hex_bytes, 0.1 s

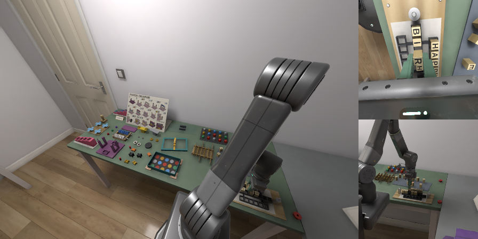R 375 667 292, 0 100 0, 33 0 94, 17. Base. Camera 751, 0 60 80, 100 0 0

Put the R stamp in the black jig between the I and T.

7F87F586C800800800FFF800800800
